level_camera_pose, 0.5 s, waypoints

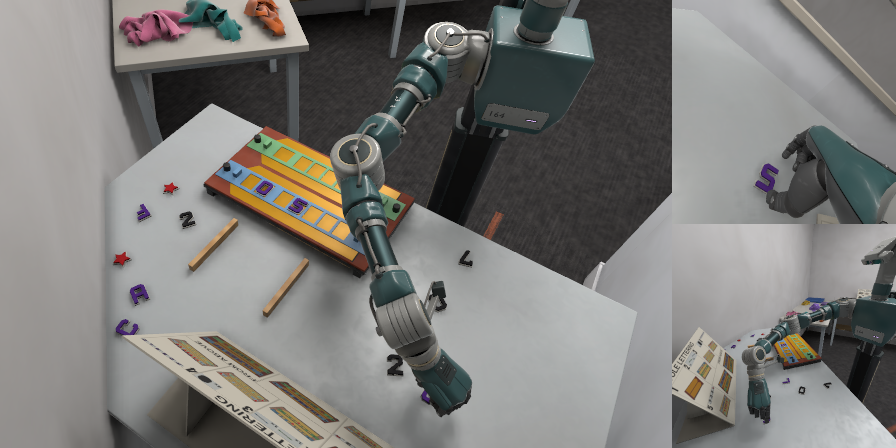R 245 877 288, 0 100 -1, 84 0 -55, 32, tips 15 14 125, 15 79 126, 6 43 74, -10 40 66, -22 39 60. Base. Camera 886, 5 79 61, 100 -6 0
R561719322500600499584500445032t500500500i500500500m500500500r500500500l500500500 B500500500

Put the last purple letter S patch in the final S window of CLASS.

R561727323500600499584500445032r500500499
